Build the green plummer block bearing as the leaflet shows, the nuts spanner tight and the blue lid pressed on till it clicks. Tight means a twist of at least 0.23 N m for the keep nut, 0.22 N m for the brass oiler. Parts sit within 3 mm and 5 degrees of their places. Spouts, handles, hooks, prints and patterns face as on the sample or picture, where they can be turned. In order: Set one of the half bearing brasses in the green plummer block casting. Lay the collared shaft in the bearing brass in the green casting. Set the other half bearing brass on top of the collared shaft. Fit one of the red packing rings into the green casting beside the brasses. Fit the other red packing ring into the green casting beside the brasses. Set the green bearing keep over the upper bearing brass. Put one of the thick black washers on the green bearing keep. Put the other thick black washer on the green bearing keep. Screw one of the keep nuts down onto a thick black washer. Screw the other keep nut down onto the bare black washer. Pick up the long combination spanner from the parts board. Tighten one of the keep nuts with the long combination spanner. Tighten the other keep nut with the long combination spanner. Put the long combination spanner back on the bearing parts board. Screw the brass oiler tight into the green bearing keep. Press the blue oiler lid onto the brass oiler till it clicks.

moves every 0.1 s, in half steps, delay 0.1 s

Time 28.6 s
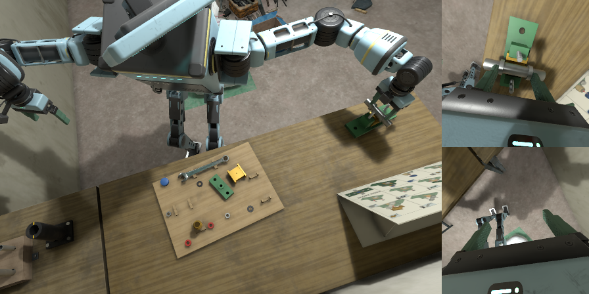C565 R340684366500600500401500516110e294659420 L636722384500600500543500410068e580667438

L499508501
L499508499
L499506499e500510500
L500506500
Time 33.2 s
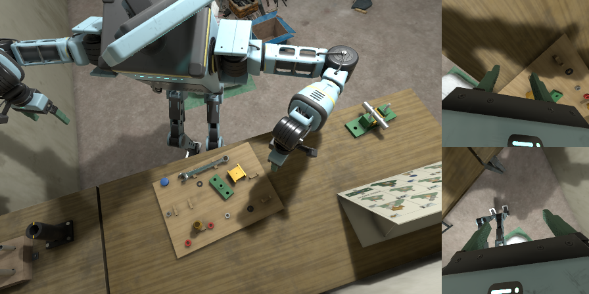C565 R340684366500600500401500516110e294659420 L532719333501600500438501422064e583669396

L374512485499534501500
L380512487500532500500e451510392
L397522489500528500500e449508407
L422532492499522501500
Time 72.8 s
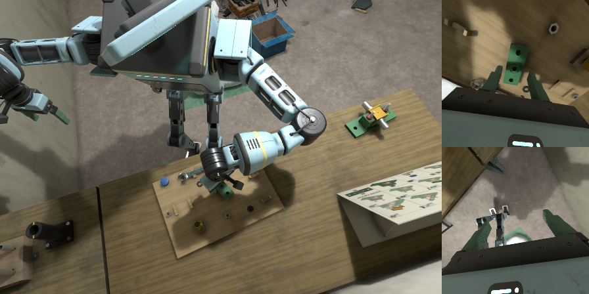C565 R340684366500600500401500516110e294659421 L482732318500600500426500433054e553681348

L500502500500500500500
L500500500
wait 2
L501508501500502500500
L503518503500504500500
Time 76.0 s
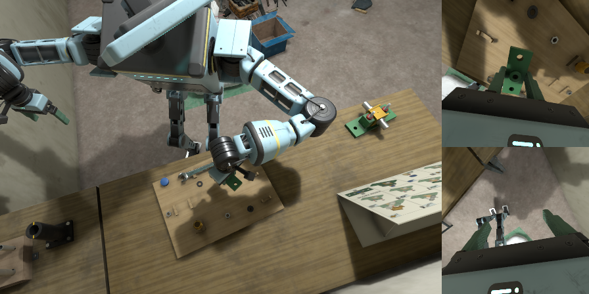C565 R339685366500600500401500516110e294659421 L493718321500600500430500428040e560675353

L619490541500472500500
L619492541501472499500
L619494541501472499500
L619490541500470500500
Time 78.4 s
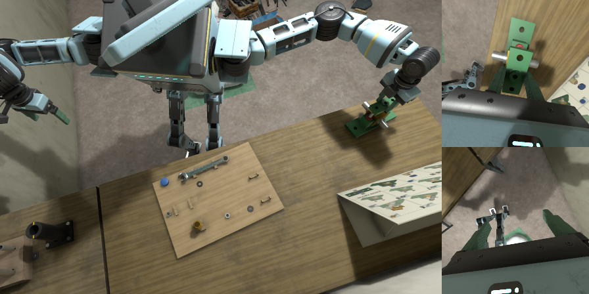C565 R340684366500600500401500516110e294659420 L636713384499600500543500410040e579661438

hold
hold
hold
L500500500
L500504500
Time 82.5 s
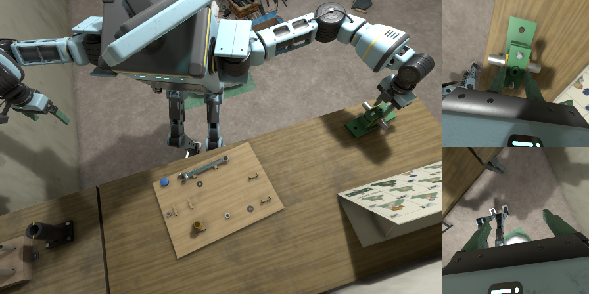C565 R340684366500600500401500516110e294659420 L635718383500600500542500409038e580663438

L431458452500526500500
L408492437501536499500
L398510431501540499500e501508499
L398512431500540500500
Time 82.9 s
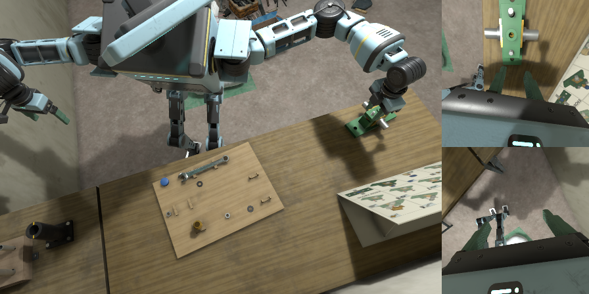C565 R340684366500600500401500516110e294659420 L619711372501600500520500402038e579659439

L399512429500540503500
L397512430500540503500
L399510429500540500500
L401510431500540500500e514512448
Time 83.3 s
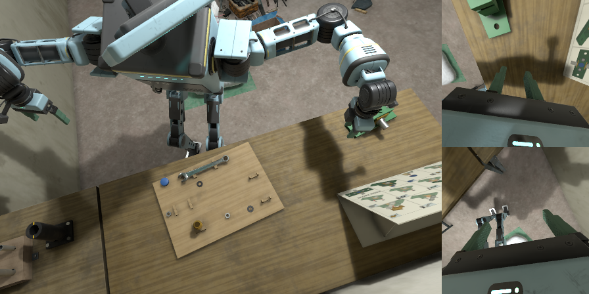C565 R340684366500600500401500516110e294659420 L596713357500600500490500400038e580661434

L398510431499540501500e513514440
L401510431499540501500e512512433
L399510429500540500500e511518421
L401510431500540500500
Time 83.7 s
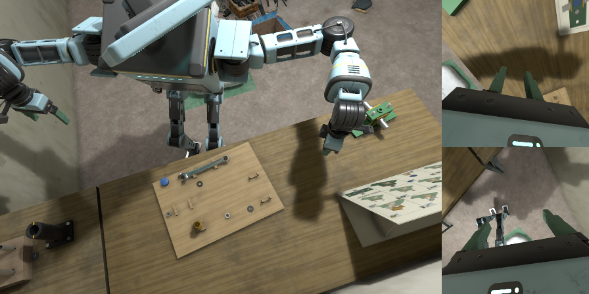C565 R340684366500600500401500516110e294659420 L574716342500600500461500408038e583663421

L399510429500540500500
L398512431501540501500
L401510431499538501500
L401510431499540501500
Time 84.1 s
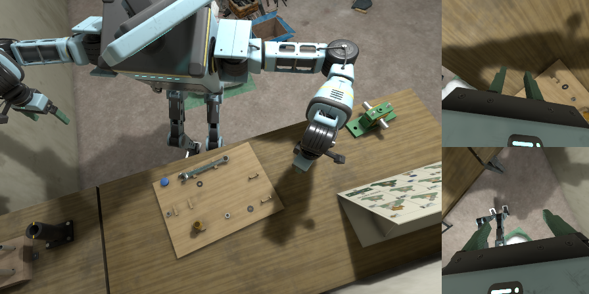C565 R340684366500600500401500516110e294659421 L552718326500600500435500424038e583667400

L401510431500540500500
L399510429500540500500
L399510429500540500500
L401510431500540500500e445518403
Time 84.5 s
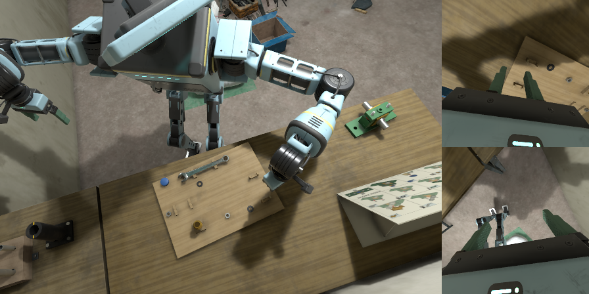C565 R340684366500600500401500516110e294659421 L530720311500600500415500447038e577672377

L405514435499536501500e439510409
L420522445499530501500e446514431
L448540465499520499500e460518454
L473554482499510499500
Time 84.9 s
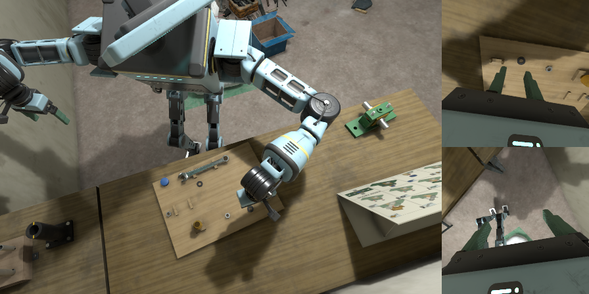C565 R339684366500600500401500516110e294659420 L510724298500600500404500471038e564676357

L493554493499504501500
L500540497
L503524500500500500500
hold
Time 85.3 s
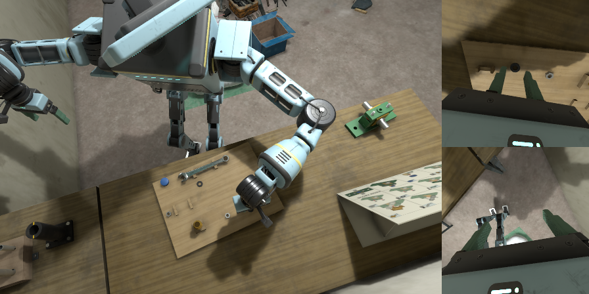C565 R340684366500600500401500516110e294659420 L509735297500600500404500473038e561680355

hold
hold
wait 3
L500500503
hold
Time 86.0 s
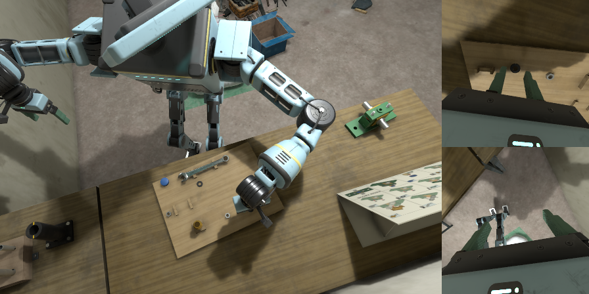C565 R340684366500600500401500516110e294659420 L509735297500600500404500474038e561680355

hold
L500502500
L500510497
L500522497
L500526500
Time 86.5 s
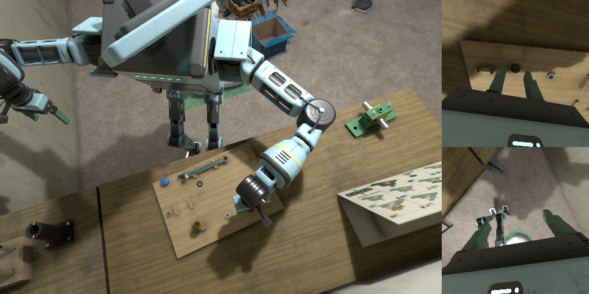C565 R340684366500600500401500516110e294659420 L509736297500600500404500474038e561680355

L500524500
L500514500
L500506500
hold
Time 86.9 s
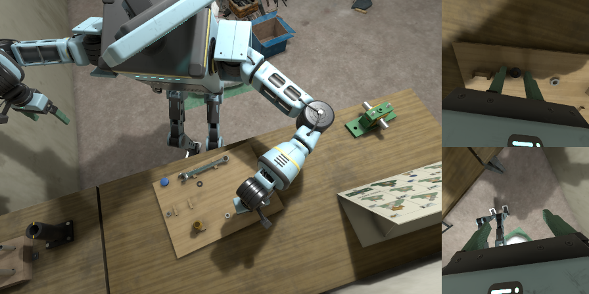C565 R340684366500600500401500516110e294659420 L509741297500600500404500474038e561682355

hold
L500500500500500500480
hold
hold
hold
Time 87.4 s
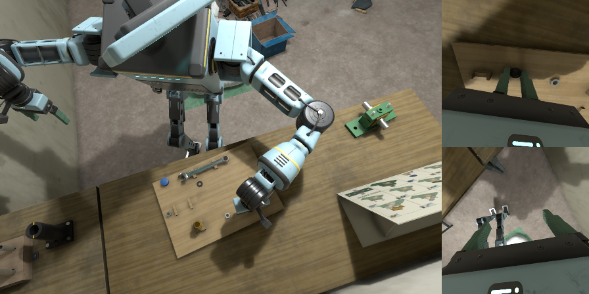C565 R340684366500600500401500516110e294659420 L509741297500600500404500474023e561682355

hold
L500500500500500500493
L500490500500500500504
L500472500
L501444501
L503414503500498500500
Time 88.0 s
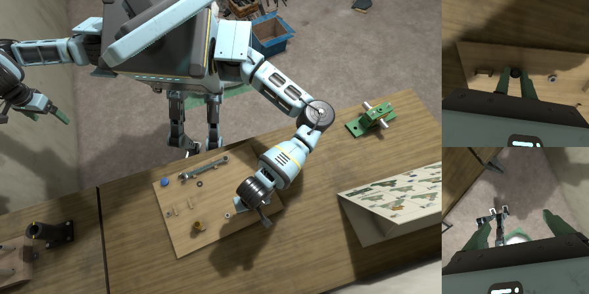C565 R340684366500600500401500516110e294659420 L509736297500600500404500474023e561681355

L525412517500490500500
L560436540500478500500e544468550
L589464560500468500500
L599484569500464500500
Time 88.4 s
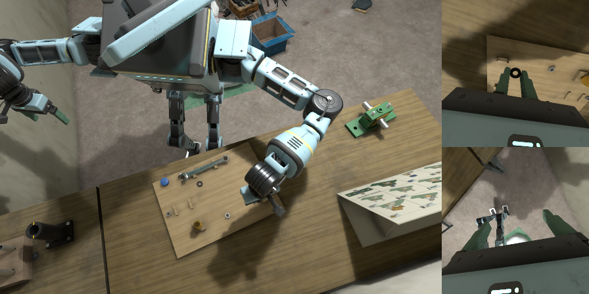C565 R339684366500600500401500516110e294659420 L518720303500600499407500463023e566675360

L601494571503462500500
L600494568501462501500
L600494568500462500500
L601494571500462500500
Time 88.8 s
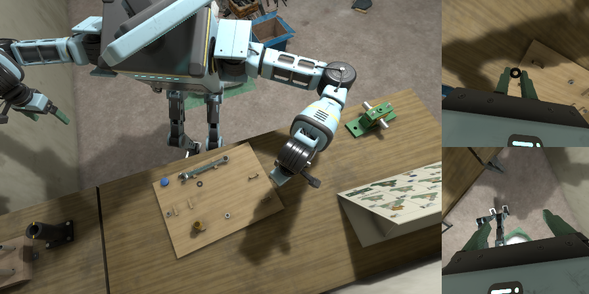C565 R340684366500600500401500516110e294659421 L540718318500600500422499438023e579671382

L601494571501462499500
L602494569501462499500e515484604
L602494569500462500500
L602494569500462500500
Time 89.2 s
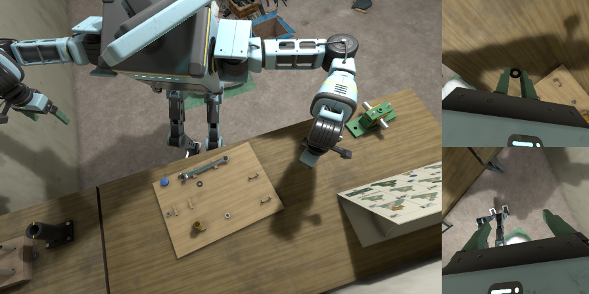C565 R340684366500600500401500516110e294659421 L562717333500600499443500418023e584666405

L602494569500462500500
L602494569500462500500
L602494569501462501500
L600494568500462500500e488494556
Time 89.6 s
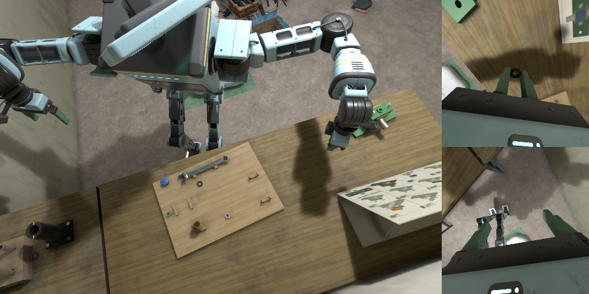C565 R340684366500600500401500516110e294659421 L585716348500600499469499405023e583662425

L602494566501462499500e489500546
L603494568501462499500
L600494568500464500500
L600492568500464500500
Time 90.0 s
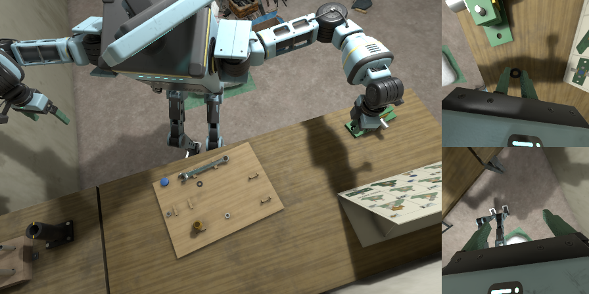C565 R340684366500600500401500516110e294659420 L608714363500600500498500400023e580661435

L600494568501462499500
L602494569501462499500e501502499
L599494566500464500500e504504490
L594496562500464500500e507506480
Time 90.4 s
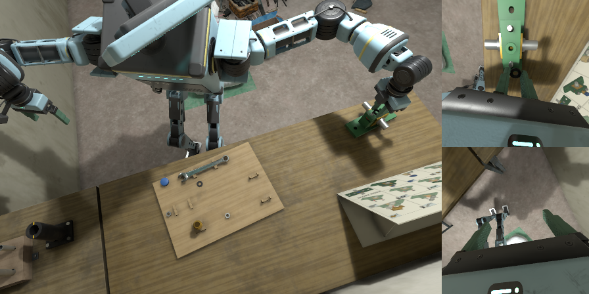C565 R340684366500600500401500516110e294659420 L630713378499600500526500403023e579660438

L577504549500472497500
L546520527500484497500
L520522510501492499500
L504512501
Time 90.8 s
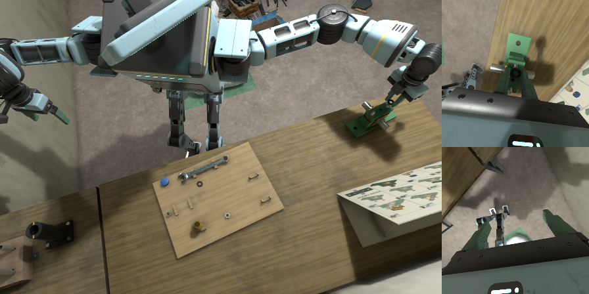C565 R340684366500600500401500516110e294659421 L644715388500600500543500410023e581661434

hold
hold
hold
L500502500
L500506500
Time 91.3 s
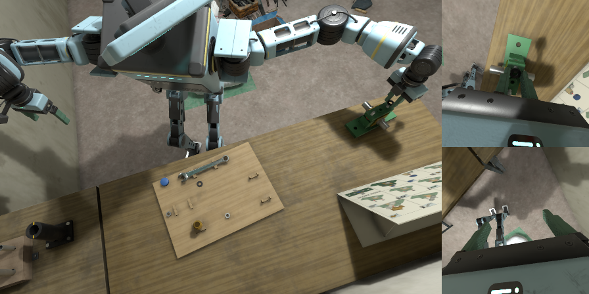C565 R340684366500600500401500516110e294659421 L644716388500600500543500410023e581662434

L500510500
L500512500
L500512500
L500510500
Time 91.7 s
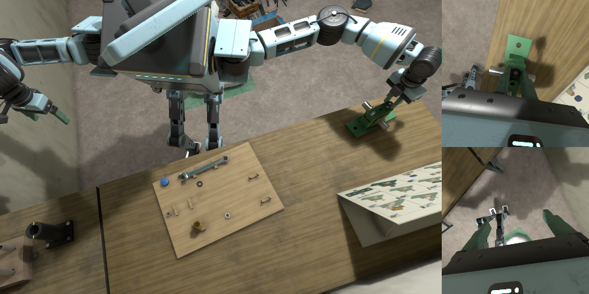C565 R340684366500600500401500516110e294659421 L644718388500600500543500410023e581662434

L500510500
L500510500
L500510497
L501510499
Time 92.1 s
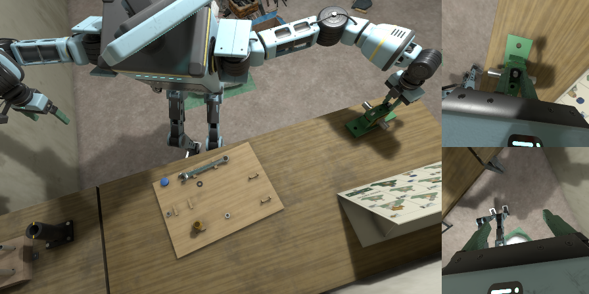C565 R340684366500600500401500516110e294659421 L644720388500600500543500410023e581663434

L500508500
hold
hold
L500500500
hold
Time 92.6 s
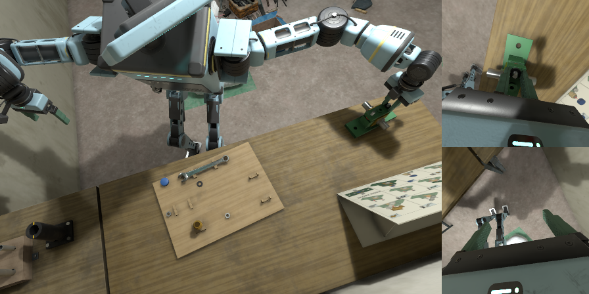C565 R339684366500600500401500516110e294659421 L644721388500600500543500410023e581663434

hold
hold
L500500500500500500510
hold
hold
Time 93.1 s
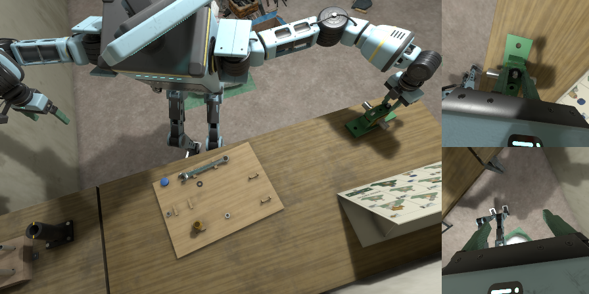C565 R340684366500600500401500516110e294659421 L644721388500600500543500410033e581663434

hold
hold
L500486500
L497466500500502500505
L474452490500508500500
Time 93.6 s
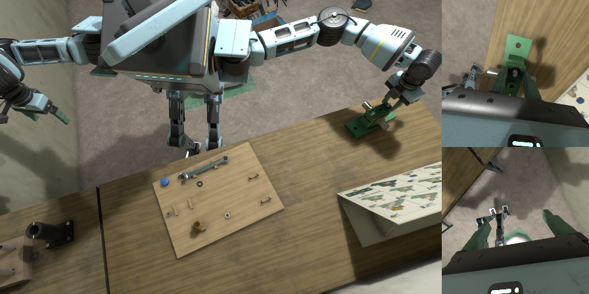C565 R340684366500600500401500516110e294659421 L644719388500600500543500410033e581663433

L442448472500518500500
L414466456500528500500
L395492447500534500500
L385506443500536500500
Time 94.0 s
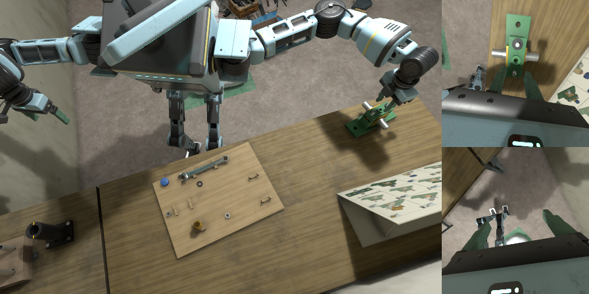C565 R339684366500600500401500516110e294659421 L630710381500600500528500404038e579659439

L382510440500536500500e495506514
L382510440500536500500e503512497
L383510439500538503500
L385508440500538503500
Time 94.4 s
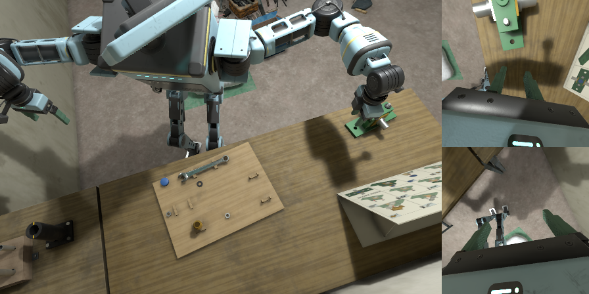C565 R340684366500600500401500516110e294659421 L604712368501600500501500400038e578660442

L383510439499538501500
L385510440500536500500e516510455
L385508440501536501500e519516439
L385508440500536503500
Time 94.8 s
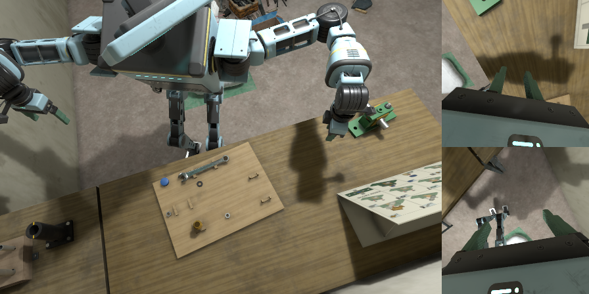C565 R340684366500600500401500516110e294659421 L579714355501600500473500404038e580660435

L383510442499536501500
L385510443500536500500
L383508445500538500500
L382508449500538500500
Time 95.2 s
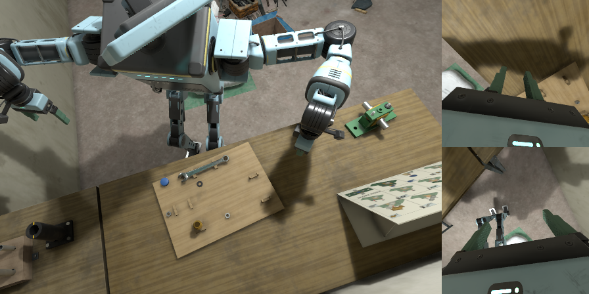C565 R340684366500600500401500516110e294659421 L553716342501600500447501415038e584663417

L381508453499536501500
L380510458499536501500
L379510462500536500500
L376508465500536500500e456526375
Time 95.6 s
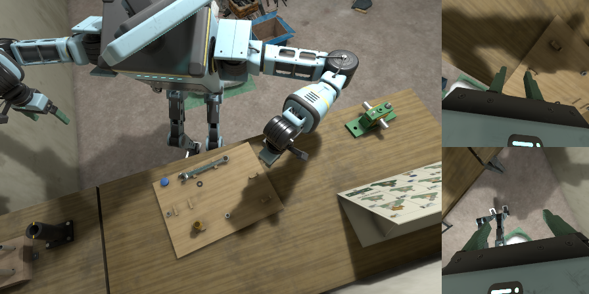C565 R340684366500600500401500516110e294659421 L526718333500600500426500433038e582668391

L375508469501536501500e446520380
L375506475500536500500
L374508479499536501500
L373508481499536501500
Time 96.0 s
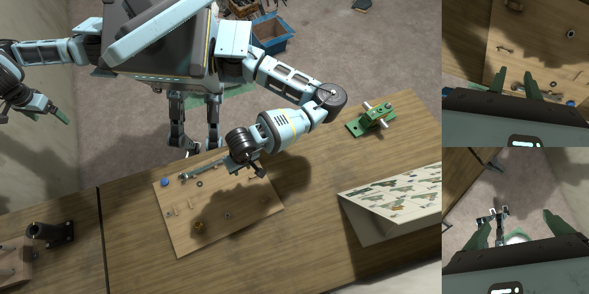C565 R340684366500600500401500516110e294659420 L498719326501600500410501456038e569674364

L371510482501536501500
L374510482501534501500
L381514483499532501500e401512434
L416532489499524501500e428512460
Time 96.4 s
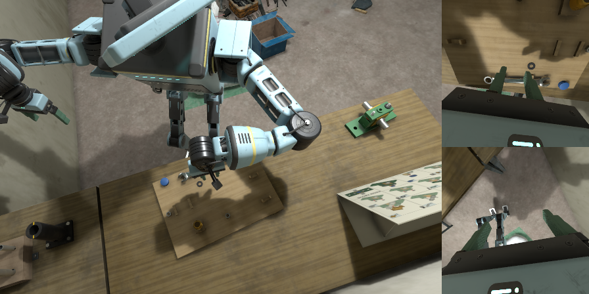C565 R340684366500600500401500516110e294659420 L471722323500600500402501481038e548678343

L453552493499514501500
L481558497500506500500
L496550499
L500532500
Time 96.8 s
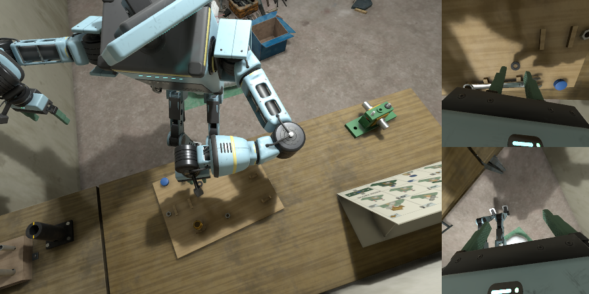C565 R340684366500600500401500516110e294659421 L461732322501600500400501491038e537682338

hold
hold
L500512500
L501522501
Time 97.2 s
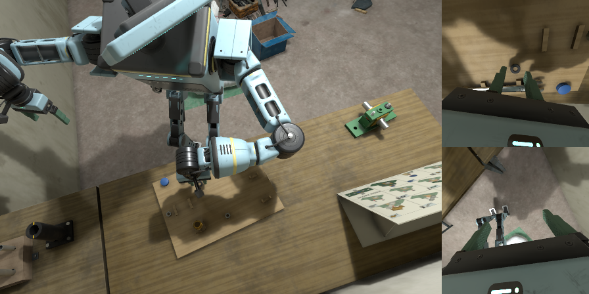C565 R340684366500600500401500516110e294659421 L461735321500600500400500490038e537684338

L501526501
L500524500
L500516500
hold
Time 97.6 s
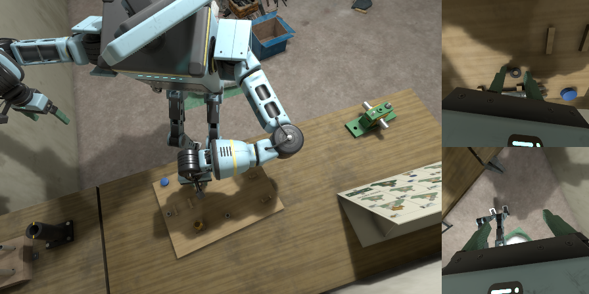C565 R340684366500600500401500516110e294659421 L461740322501600500400501490037e537687339

hold
L500500500
L500498500
hold
L499498499500500500480
hold
L500500500
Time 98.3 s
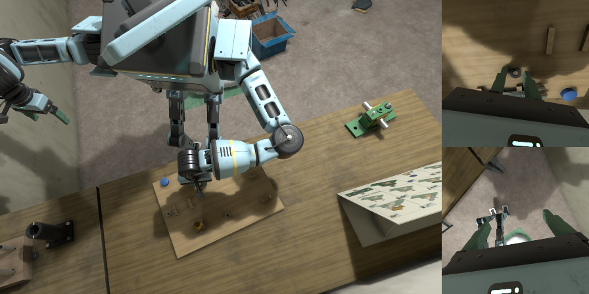C565 R340684366500600500401500516110e294659421 L461740322500600500400500490026e537687339

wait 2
L500500500500500500493
L500498500500500500504
L500482500
L500458500
